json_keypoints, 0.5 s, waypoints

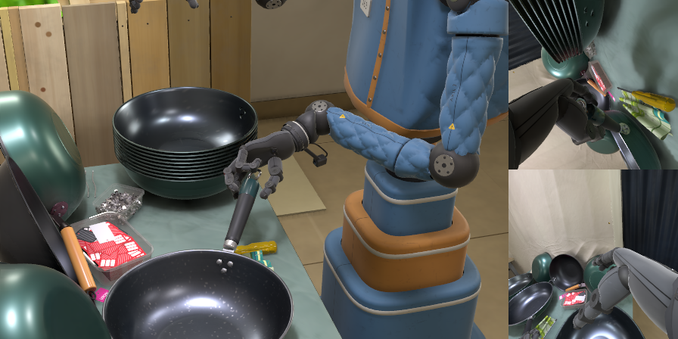R 550 -128 419, 6 76 -64, 99 4 14, 96, tips 17 -13 122, 29 106 123, 6 107 125, -18 107 121. L 453 198 135, 48 81 -35, -84 54 9, 41, tips 17 -18 123, 26 -75 124, 6 -75 124, -13 -40 67. Camera 827 1543 1008, -24 -83 -51, -96 27 1
{"right": {"points": [542.8, -220.0, 495.7, 492.8, -130.8, 410.3, 607.4, -125.7, 427.1], "thumb": [16.8, -12.7, 121.9], "index": [29.1, 105.9, 123.5], "middle": [5.6, 107.0, 124.6], "ring": [-18.0, 106.8, 121.1]}, "left": {"points": [395.0, 101.6, 176.5, 427.2, 214.6, 137.5, 478.1, 181.8, 131.9], "thumb": [17.0, -17.6, 123.0], "index": [26.1, -74.8, 124.4], "middle": [5.6, -75.0, 124.1], "ring": [-13.1, -40.0, 66.5]}}

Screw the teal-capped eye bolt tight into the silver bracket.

{"right": {"points": [542.9, -219.9, 495.6, 492.9, -130.6, 410.2, 607.5, -125.6, 427.1]}, "left": {"points": [394.5, 100.6, 176.2, 433.1, 199.0, 111.9, 472.2, 195.1, 157.7], "thumb": [16.9, -18.0, 122.9], "index": [25.7, -74.8, 124.4], "middle": [5.6, -74.9, 124.1], "ring": [-13.3, -39.8, 66.2]}}
